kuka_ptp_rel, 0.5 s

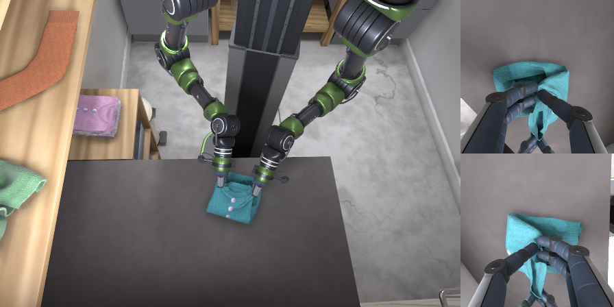R joints -44 -28 122 -38 -54 -125, 348 -62 102, 24 7 -97, -97 -3 -24, 0, tips 0 -7 144, 12 8 145, -12 7 146. L joints -38 -28 122 -28 -46 -140, 357 65 102, 23 -10 -97, 96 -16 25, 0, tips 0 9 144, 12 -7 145, -12 -9 146. Torso joints 721. Base. Camera 734 -39 1186, -42 -1 -91, -17 98 7

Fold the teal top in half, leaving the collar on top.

R: PTP_REL {A1 -5.56, A2 -1.87, A3 -3.01, A4 -5.46, A5 0.45, A6 8.32}
R: GRIP(0.2)
L: PTP_REL {A1 -3.98, A2 -2.69, A3 -2.59, A4 -6.19, A5 2.90, A6 7.59}
